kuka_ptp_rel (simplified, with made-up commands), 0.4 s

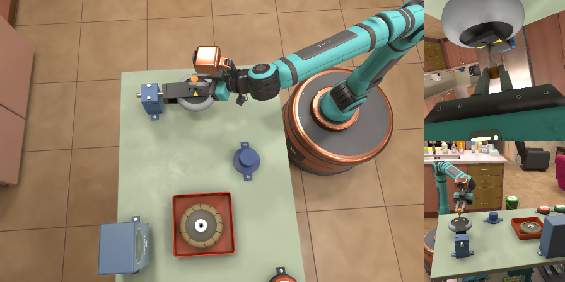R joints -34 0 92 -57 44 67, 757 319 1161, 91 -9 -41, 9 100 -1, 21. Camera 633 750 1996, 4 -28 -96, -99 -17 0

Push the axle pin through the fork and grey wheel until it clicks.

PTP_REL {A1 0.06, A2 0.01, A3 2.21, A4 -1.93, A5 -1.19, A6 2.66}
GRIP(0.0)
